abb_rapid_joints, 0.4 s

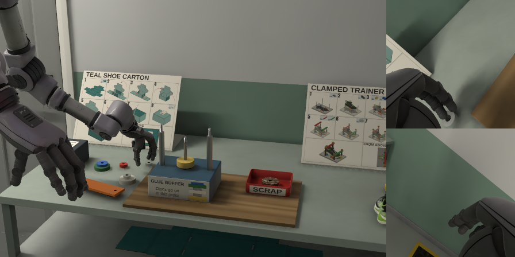R joints 8 35 122 30 -88 18, 487 -386 390, 0 0 -100, 100 0 0, 96, tips 15 -12 123, 26 105 124, 5 106 125, -16 106 122, -40 102 103. L joints -11 22 68 -19 -48 87, 320 547 39, 0 0 -100, -35 -94 1, 52, tips 15 -14 124, 24 -81 126, 5 -80 126, -11 -40 66, -27 -38 60. Torso joints 736. Base. Camera 918 -1102 763, -23 91 -33, 97 25 0
T_ROB_R: MoveAbsJ [7.5,35.3,122.2,30.2,-87.8,18.0], vmax, fine, tool0;
T_ROB_R: g_MoveTo 96.0;
T_ROB_R: Set_thumb [15.0,-12.1,123.1];
T_ROB_R: Set_index [25.9,105.4,124.4];
T_ROB_R: Set_middle [5.0,106.3,125.3];
T_ROB_R: Set_ring [-16.1,106.2,121.7];
T_ROB_R: Set_little [-39.7,102.0,103.2];
T_ROB_L: MoveAbsJ [-10.9,22.1,68.1,-18.5,-48.2,87.3], vmax, fine, tool0;
T_ROB_L: g_MoveTo 51.9;
T_ROB_L: Set_thumb [14.7,-13.6,124.3];
T_ROB_L: Set_index [23.5,-80.8,125.7];
T_ROB_L: Set_middle [5.0,-80.2,125.7];
T_ROB_L: Set_ring [-11.3,-40.0,66.1];
T_ROB_L: Set_little [-27.1,-37.9,59.6];
Set_torso [736.2];
Set_base [0.0,0.0,0.0];

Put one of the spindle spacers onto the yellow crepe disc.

T_ROB_L: MoveAbsJ [-8.4,22.6,64.0,-18.1,-46.1,86.7], vmax, fine, tool0;
T_ROB_L: g_MoveTo 35.1;
T_ROB_L: Set_thumb [14.7,-22.1,124.3];
T_ROB_L: Set_index [22.9,-70.2,125.7];
T_ROB_L: Set_middle [5.0,-71.5,125.7];
T_ROB_L: Set_ring [-11.5,-40.0,65.4];
T_ROB_L: Set_little [-27.1,-37.9,59.7];
